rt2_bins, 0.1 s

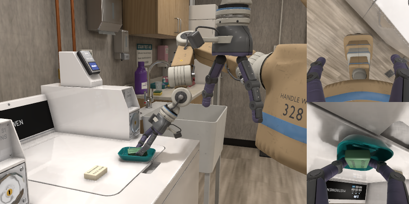R 356 -462 946, 57 -24 -78, 33 94 -5, 36, tips 0 -27 145, 0 26 146. L 347 -4 1180, 0 0 -100, 0 -100 0, 126, tips 0 75 146, 0 -74 147. Camera 691 425 1286, -40 -90 -18, -92 40 0

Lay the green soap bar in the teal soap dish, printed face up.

0 129 128 128 128 128 128 212 128 128 128 128 128 128 128 128 128 128 128 128 0 128 128 128 128 128 128
